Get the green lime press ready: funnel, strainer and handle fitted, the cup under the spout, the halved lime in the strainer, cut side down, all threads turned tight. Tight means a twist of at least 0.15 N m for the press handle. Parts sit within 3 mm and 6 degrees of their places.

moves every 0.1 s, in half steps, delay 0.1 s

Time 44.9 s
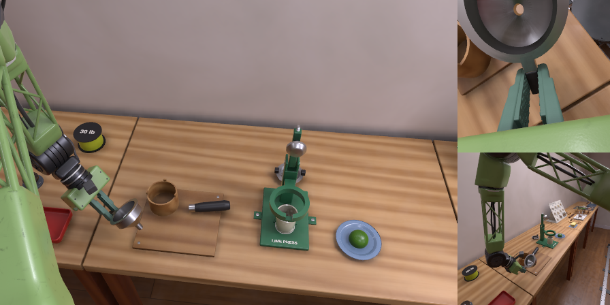C548 R424722388556577471455500411013e399561381

R491470489
R497486494
hold
R500500500
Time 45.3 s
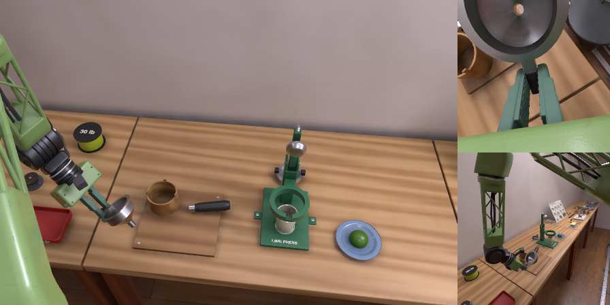C548 R423715385557577471455500411013e399554377

hold
hold
B499498501
B498493502
B497486503
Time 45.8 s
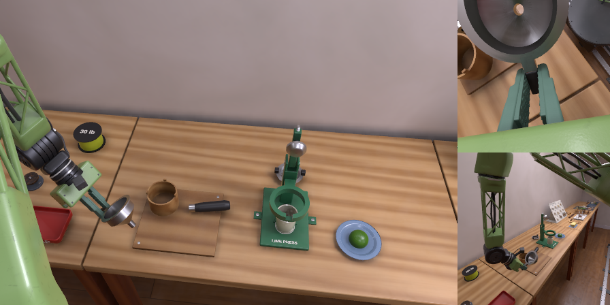C548 R423715385557577471455500411013e399554377

B496480505
B494474507
B493469508
B492464509
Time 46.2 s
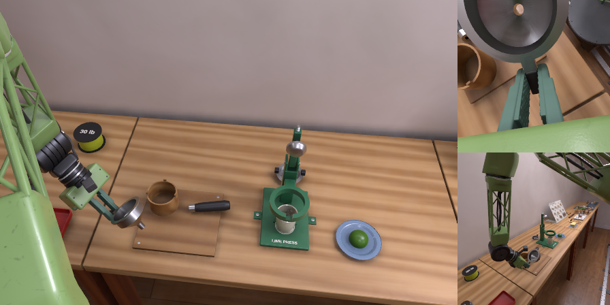C548 R431715383557577472457500410013e407554374

B490460510
B488455512
B487451513
B486447514
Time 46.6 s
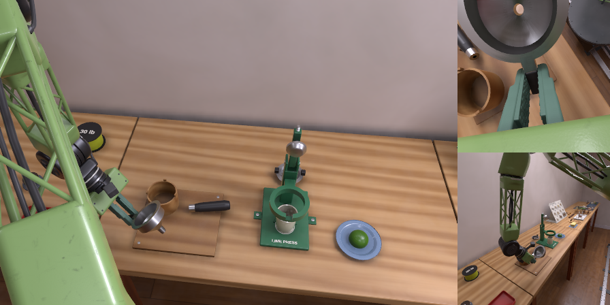C548 R445715379558577474460500408013e422554370

B484444515
B482440516
B481437516
B479435517
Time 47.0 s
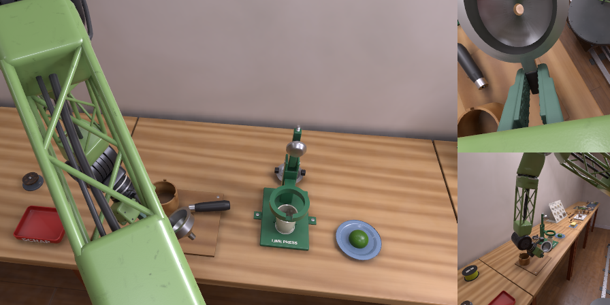C548 R462715375559577477464500407013e436554365

B477434517
B477433518
B476432518
B474431518
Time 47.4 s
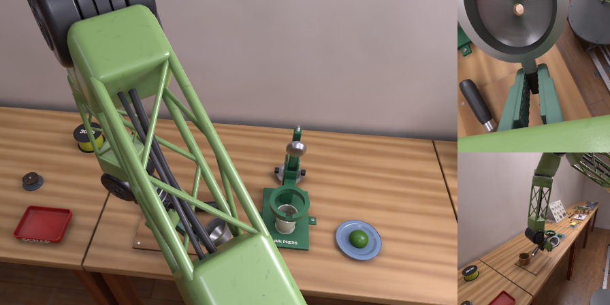C548 R485715369560577480469500405013e459554357

B472432519
B471433519
B472433518
B472435517
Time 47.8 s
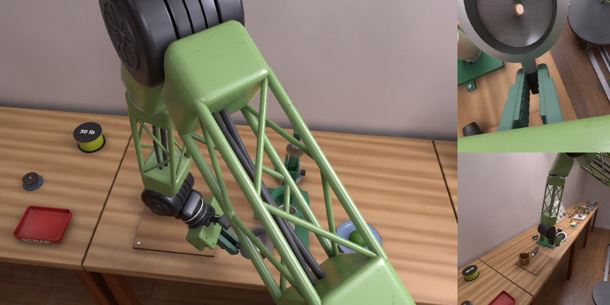C548 R511715360562577484475500403013e489554347

B471438517
B471440517
B471443516
B472446515
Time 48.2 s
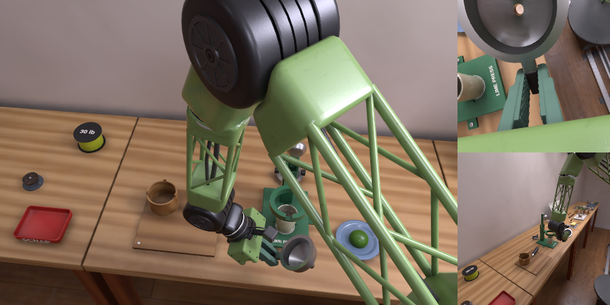C548 R533715353562577487480500402013e512554339

B474449514
B475453514
B476458512
B478462511
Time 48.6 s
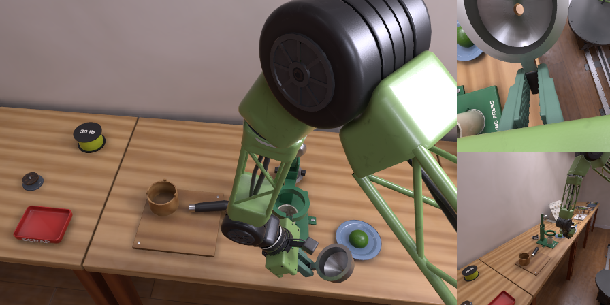C548 R551715347563577489484500401013e530554332

B481466510
R500500500 B483471509
B485476507
B488481506
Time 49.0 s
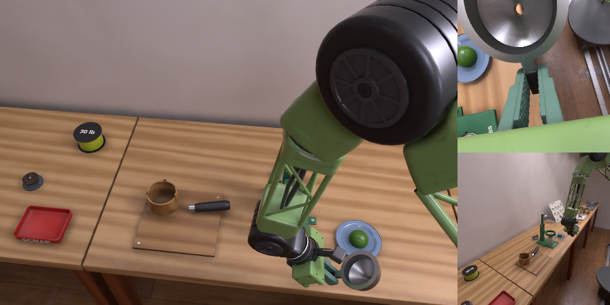C548 R561715344563577491486500401013e540554328

B491486504
B494490503
hold
hold
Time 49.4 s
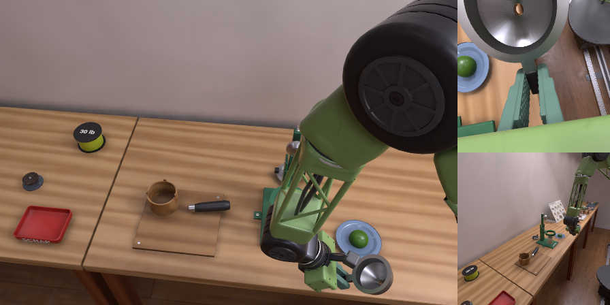C548 R566715342563577492488500401013e546554326

hold
hold
hold
R496494504497494503500
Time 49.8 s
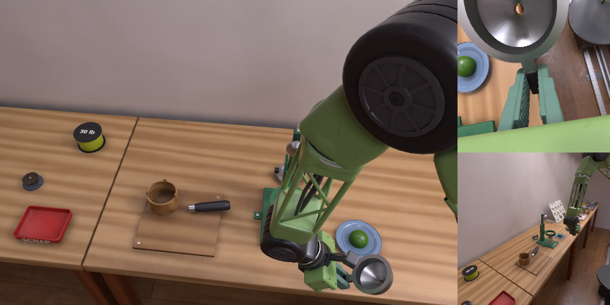C548 R566715342563577492488500401013e546554326

R492488511496486504500
R486482517493478507500
R482478522492472511500
R479474524490470513500
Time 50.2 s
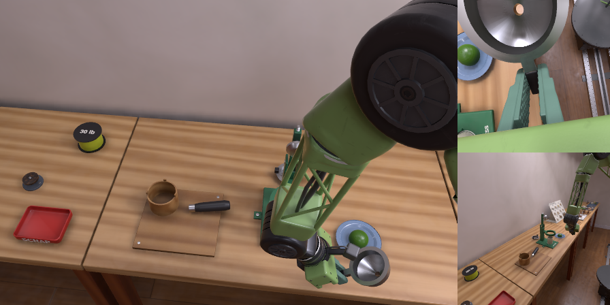C548 R563712345560580496500495400013e547551324

R479472524490468513500
R478476526490468513500
R479474524490468513500
R479476524490468513500
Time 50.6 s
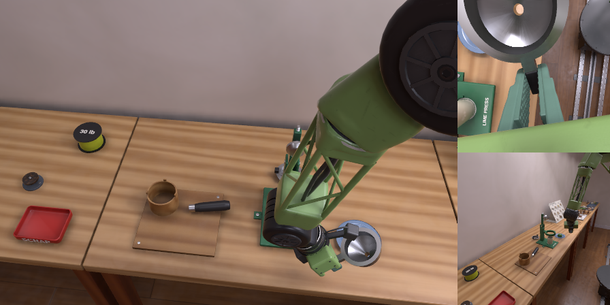C548 R559706350552585503525489404013e551544321

R476476524490468513500
R476476524490468513500
R478478526489468514500
R478478526489468514500
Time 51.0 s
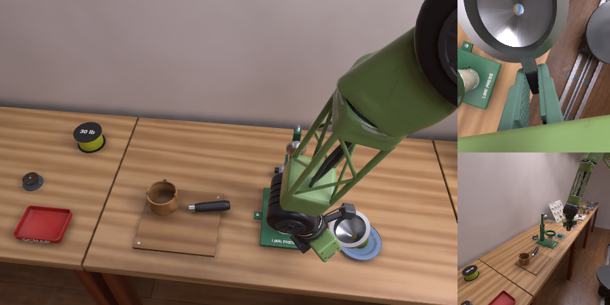C548 R554701356542590508549485414013e555537319

R476478524490468513500
R475480523490468513500
R475480526490468513500
R476480527490468513500
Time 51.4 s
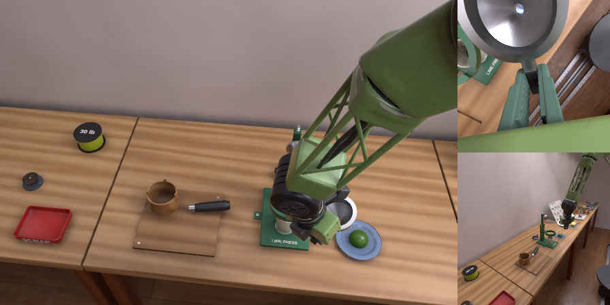C548 R548696362529595509572485432013e562531318

R475484526490468513500
R475486526490468513500
R475486526492468514500
R475486526492468514500
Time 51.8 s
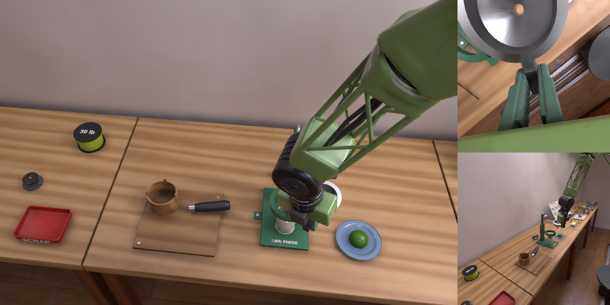C548 R542693367517598508587488453013e566529319

R474488527489468514500
R474492527489468514500
R475494526490468513500
R480506517490468513500
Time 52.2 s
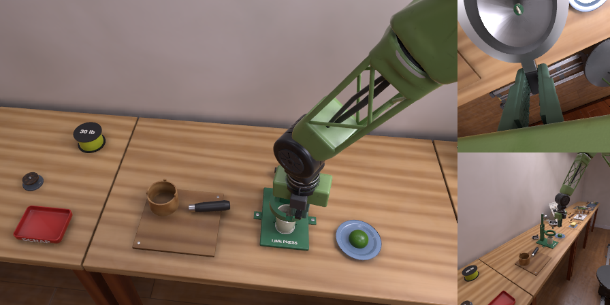C548 R537691373507600504596494473013e569529322

R486522512493472513500
R492544506496484507500
R496556501
R497550503
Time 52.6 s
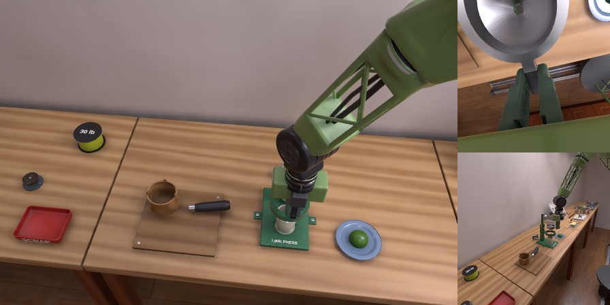C548 R535697375500600499599500489013e570533327

R501532501
R500514500
hold
hold
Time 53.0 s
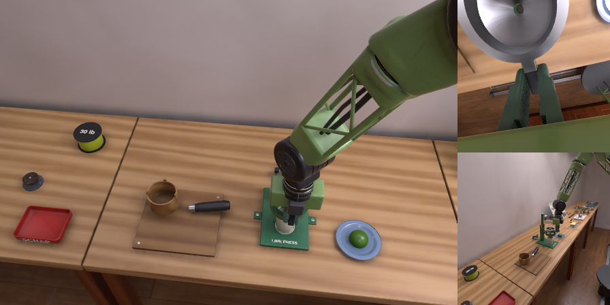C548 R534704375500600500599500489013e567539330

hold
R501506499500498500500
R499514499
R499518499
R500520500
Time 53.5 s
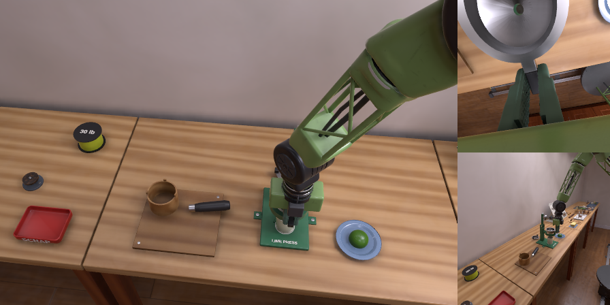C548 R534706375500600500599500490013e567540331

R500522500
R500522500
R500520500
R500516500
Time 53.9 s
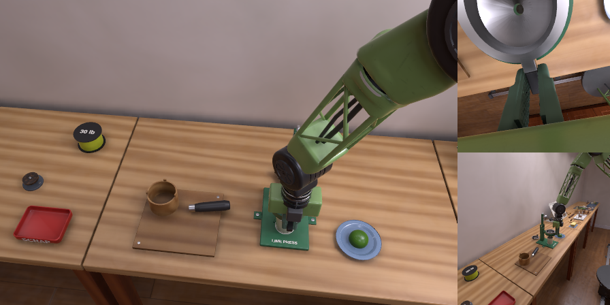C548 R534711375500600500599500490013e565544333

R500510500
R500504500
hold
hold
R500502500500500500511
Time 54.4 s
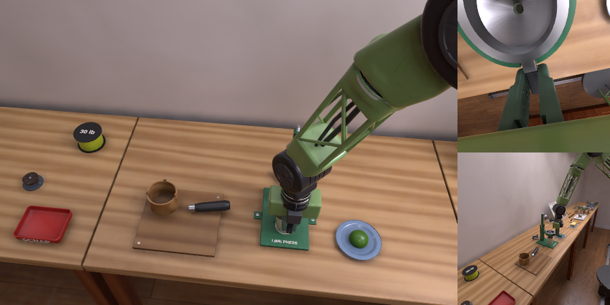C548 R534712375500600500599500490013e564545333

hold
R500502500
hold
hold
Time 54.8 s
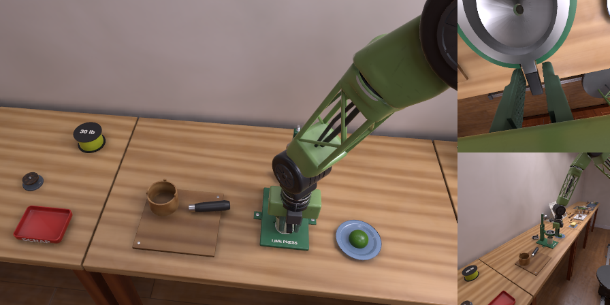C548 R534712375500600500599500490024e564545334

hold
R500480500
R504460501
R514450505499506504500
R524456512496512507500
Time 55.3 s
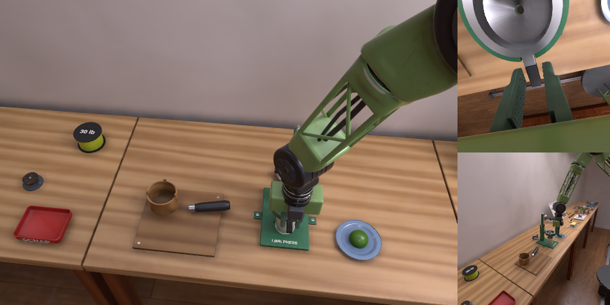C548 R535707375500600500599500489024e566542332

R534468519492520511500
R539478521489528514500
R541484523488530516500
R539486523488530516500
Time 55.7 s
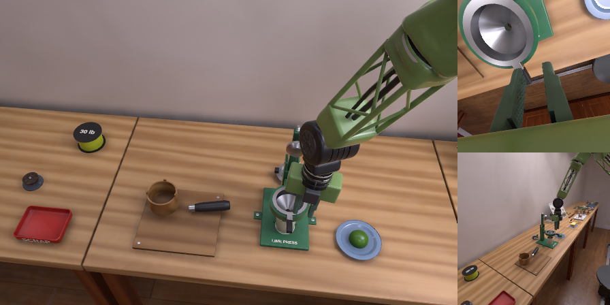C548 R542700379490599494596508472024e576536334

R539488526488532516500
R539490529488532516500
R537496533488530516500
R532502536488530516500
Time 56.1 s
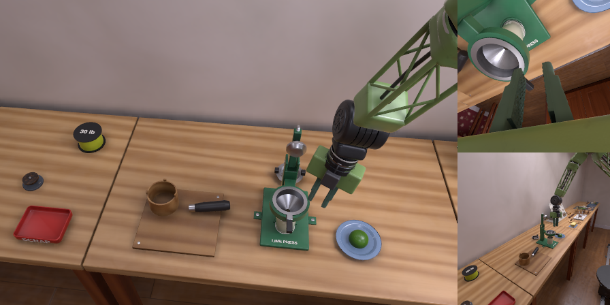C548 R551697385477597489585515449024e589535340

R523512542489530514500
R518518545489532514500
R509524548489532514500
R508526549488530516500
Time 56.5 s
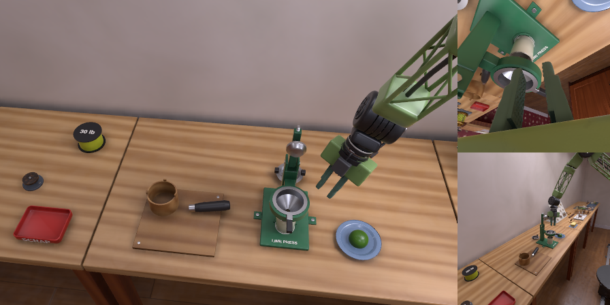C548 R556701396462592488566518427024e600542350

R505526549488530516500
R506528551489532514500
R504528551489532514500
R504528554489532514500
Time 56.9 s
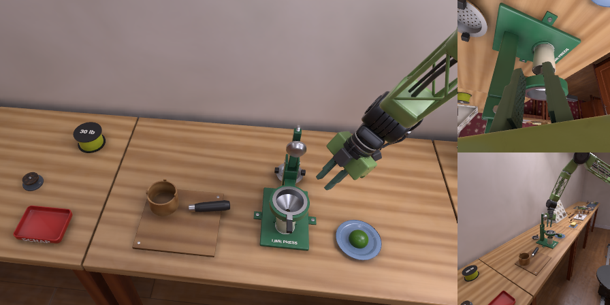C548 R557706405451587490548517414024e604549357

R504528554489532514500
R504530554487532513500
R504530554487532513500
R505530555489532514500
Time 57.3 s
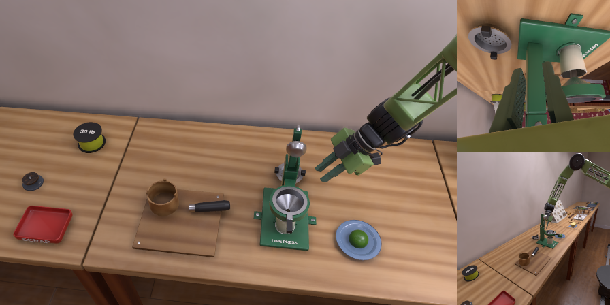C548 R558713417441580495524512404024e609559365

R504528557489530514500
R504530557487530513500
R502528549489528511500
R502522541492524511500
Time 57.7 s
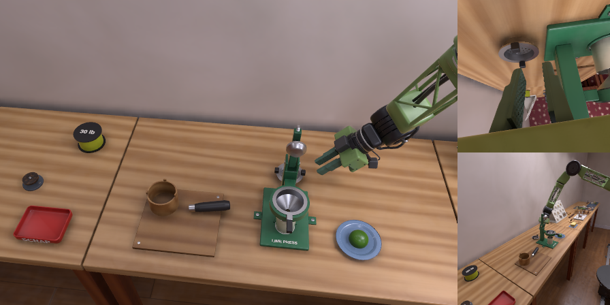C548 R558719429433574502501504400024e613570372

R503516528494516509500
R502510518496510504500
R500504508
R500502503500502500500
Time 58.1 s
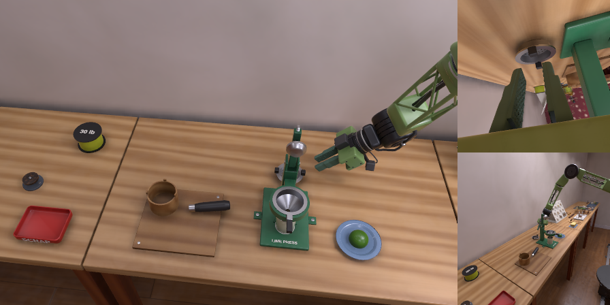C548 R559722435430571507490499400024e615577375

hold
hold
hold
hold
R489508500
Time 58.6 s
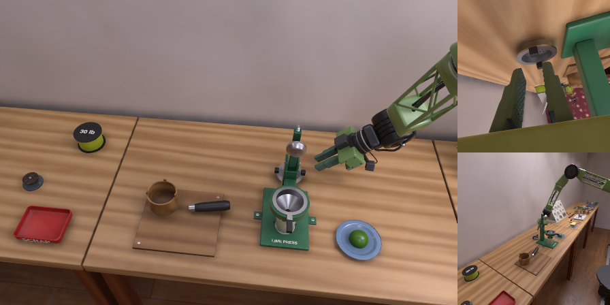C548 R559722435430571507490499401024e615577375

R477520500
R468530502
R465532502503500500500
R468528502
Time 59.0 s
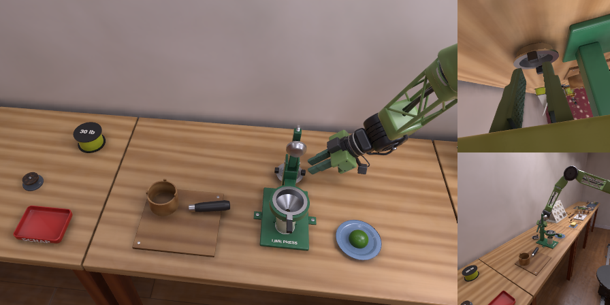C548 R554727435430571507490499401024e612581376

R475524500
R483518503
R487512502
hold
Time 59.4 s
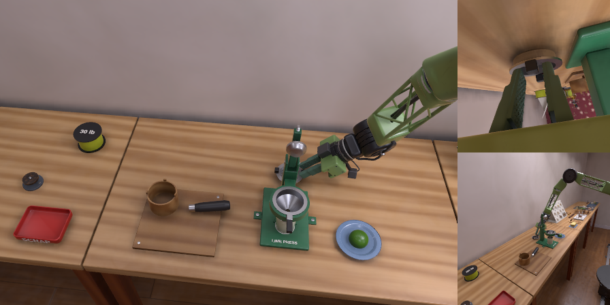C548 R548732436430571508490500401024e607586376

R497502500
R500500500500500500476
hold
hold
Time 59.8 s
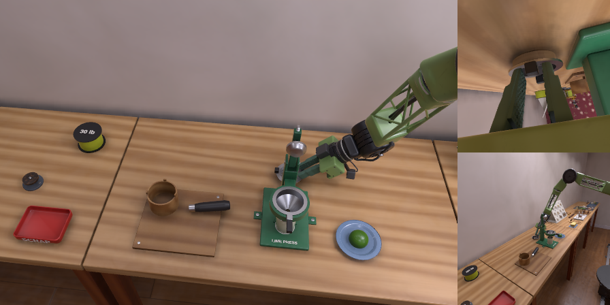C548 R548732436430571508490500401014e607586377

hold
hold
hold
hold
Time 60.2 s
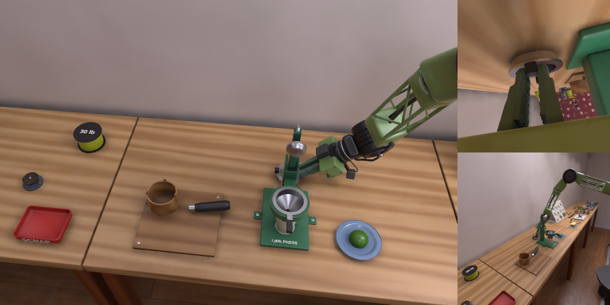C548 R548732436430571508490500401013e607586377

hold
R501480499
R506458497
R518438490500502500500
R532430481500504500500
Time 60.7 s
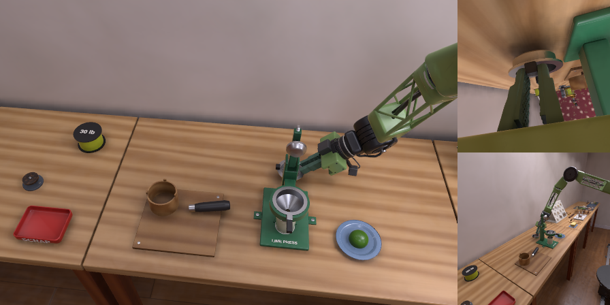C548 R549726435430571508489501401013e607583375

R543422472500506500500
R549418461500508500500
R546418450497506500500
R539422437497504500500
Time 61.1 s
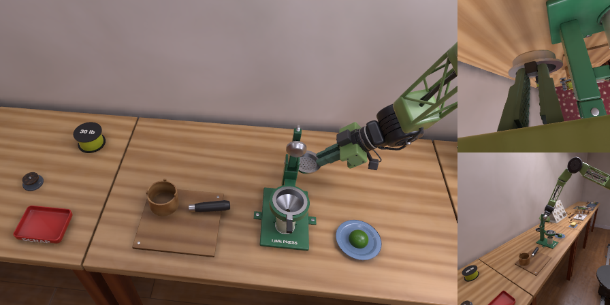C548 R559707426430571512483500401013e615560367

R526430425
R511440414
R486454408500496500500
R463466409500494500500
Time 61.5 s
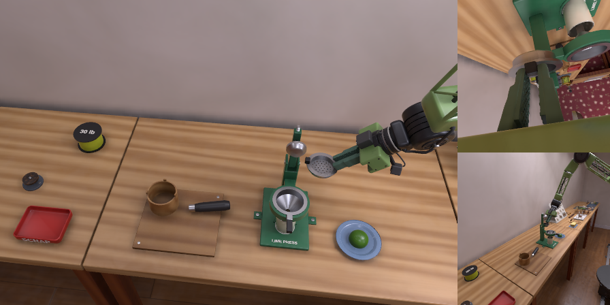C548 R563695411430571513483500402013e617546358

R436480419500492500500
R420492433500492500500
R421510452500492500500
R434522467
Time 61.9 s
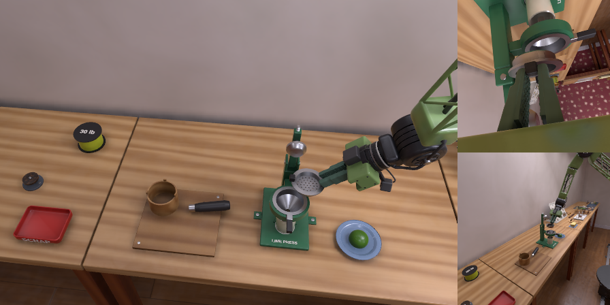C548 R548691395430571509488501401013e608538350

R460526481
R483526492
R496514499
hold
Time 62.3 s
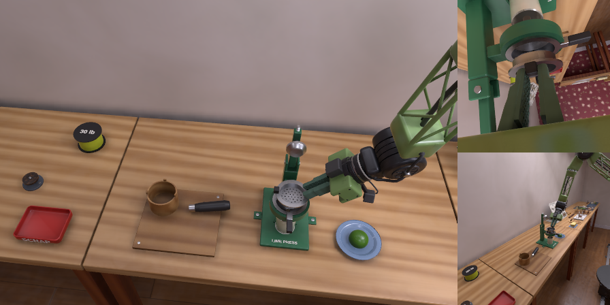C548 R541697391430571508489501401013e599543350

hold
R500500500
R500502500
R499508499499498501500
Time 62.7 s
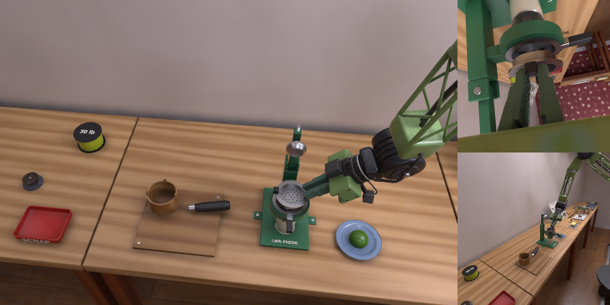C548 R541697391430571508489501401013e599543350

R497514500
R497520500500498500500
R499522499
R500522500
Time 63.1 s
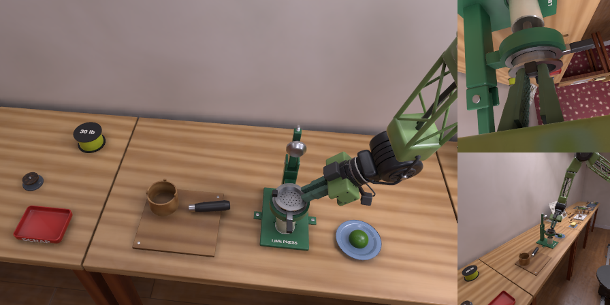C548 R541701391430571507491500400013e598546353

R500520500
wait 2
R500502500
hold
R500502500500500500512
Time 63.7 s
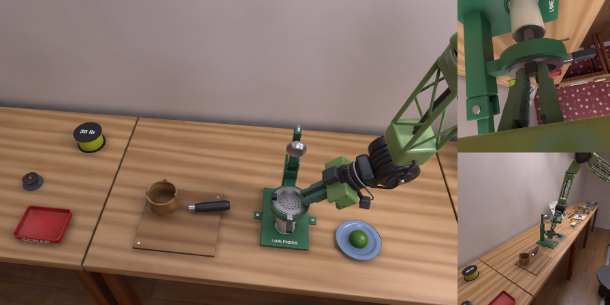C548 R541703391429571507491500400013e598548354

hold
hold
hold
hold
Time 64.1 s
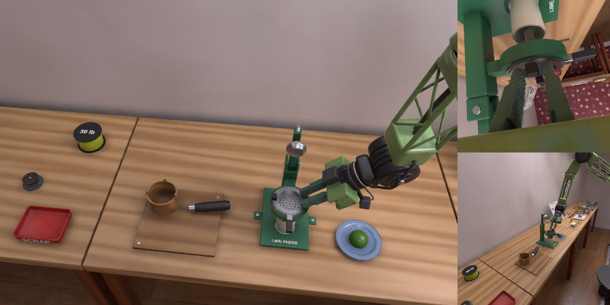C548 R541703391429571507491500400025e598548354

hold
R500482500
R499464499
R480454486501496493500
R453460477503492486500
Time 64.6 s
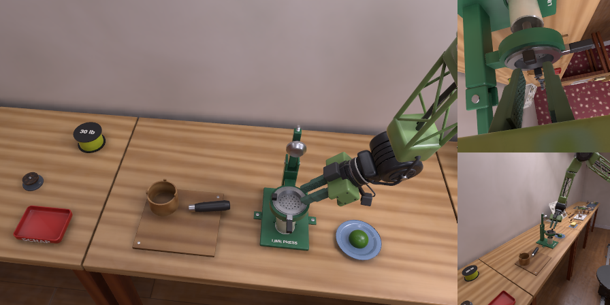C548 R540698391430571507491501400025e598545352

R427474469504490479500
R417486467502488475500
R410498475504488473500
R408508486502488475500
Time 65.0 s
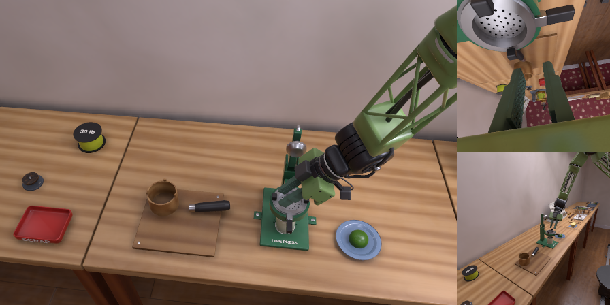C548 R522694383444583503501504400025e582537338

R418524504502490477500
R431538522501492479505
R443548536500496480500
R448556548500496483500
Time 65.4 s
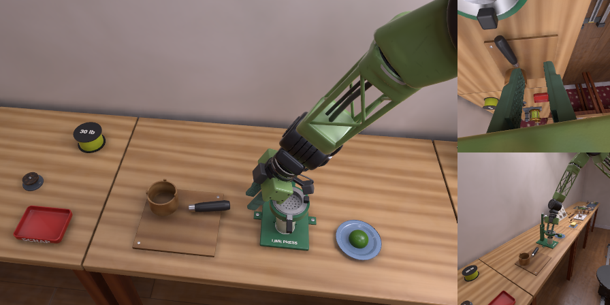C548 R508699386457590500507504400030e570542336

R454562553498498484516
R457566559498500484500
R461562557498500484500
R470554549498502487500
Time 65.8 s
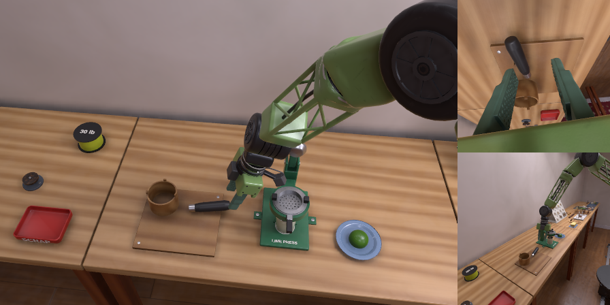C548 R496715399470595498509501400046e558563343

R478542537498502493500
R486528526499502496500
R493516516500500497500
R497506506501500499500
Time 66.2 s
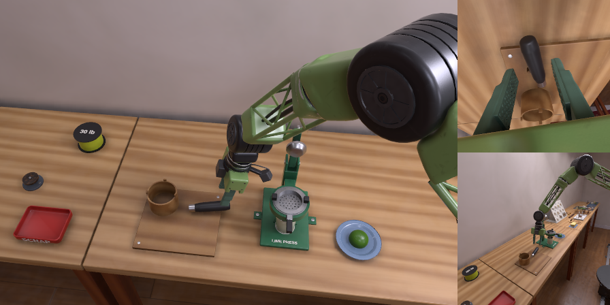C548 R493721406474597497508499400046e555573346

hold
hold
R496512499
R490528499
